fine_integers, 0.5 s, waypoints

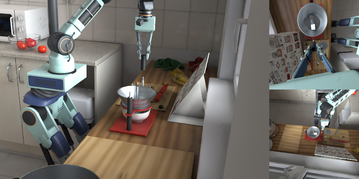R 472 -11 305, 0 0 -100, -98 -19 0, 21. Base. Camera 794 -1444 663, -23 91 -34, 97 26 3
47250,-1133,30531,-24164,20021,-20,2061,0,0,0

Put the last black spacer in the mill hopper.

47618,-894,23011,-24181,20027,-17,1205,7,-13,0
